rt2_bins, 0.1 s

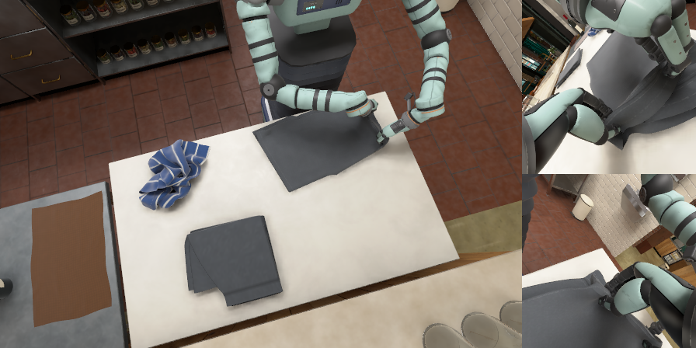R 394 111 897, 0 0 -100, -26 97 0, 0, tips 13 36 103, 17 49 105, 3 49 105. L 505 151 894, 0 0 -100, -26 97 0, 5, tips 14 -32 103, 17 -50 105, 4 -50 104. Base. Camera 850 -356 1943, -28 3 -96, 22 98 -4

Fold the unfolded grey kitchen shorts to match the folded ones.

0 128 127 131 128 128 128 255 128 128 128 128 128 128 128 128 128 128 128 131 130 128 128 255 128 128 128 128 128 128 128 128 128 128 128 128
